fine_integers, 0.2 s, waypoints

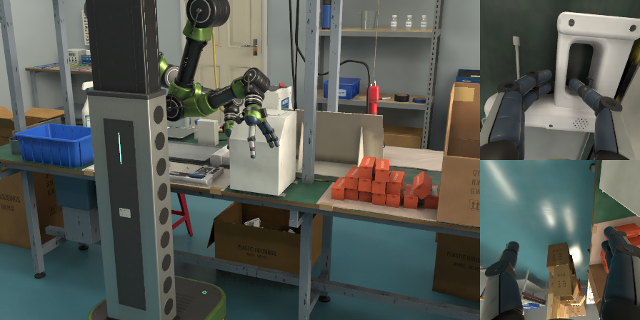R -4 -462 973, -4 -30 -95, 99 -14 0, 126, tips 0 -75 146, 12 74 147, -12 74 147. L 502 -130 784, 4 -15 -99, -100 -5 -3, 27, tips 0 23 146, 12 -21 146, -12 -21 147. Base. Camera -1633 -1087 1468, 88 38 -29, 40 -92 -1
-429,-46198,97288,21968,19155,-3427,12610,0,-7490,14557,1151,7366,14673,-1152,7366,14673,50175,-12973,78439,22140,-21036,2016,2681,0,2281,14566,1151,-2100,14644,-1151,-2120,14661,0,0,0

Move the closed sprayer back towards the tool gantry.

-426,-46198,97284,21969,19156,-3428,12610,0,-7490,14557,1151,7366,14673,-1152,7366,14673,50159,-12955,78798,22139,-21033,2011,2762,0,2288,14583,1151,-2252,14625,-1151,-2207,14682,-2,0,0
